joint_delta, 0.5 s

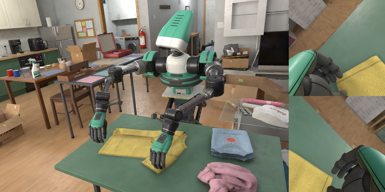R joints 100 33 -93 61 78 -49 20, 734 -188 72, -1 1 -100, 97 22 0, 23, tips 15 28 124, 21 66 125, 4 66 125, -13 67 122, -27 69 109. L joints 94 20 -90 46 77 -47 16, 756 139 34, -1 1 -100, -97 25 1, 22, tips 15 -28 124, 21 -65 125, 4 -66 126, -12 -66 122, -28 -68 110. Torso joints 168. Base. Camera 1429 481 628, -81 -47 -34, -47 88 -9

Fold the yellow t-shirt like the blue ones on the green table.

R464467505441497532476501t500499500i500501500m500501500l500499501 L500500500500500500500499t500500500i500501500m500500499l500500500 B500500500
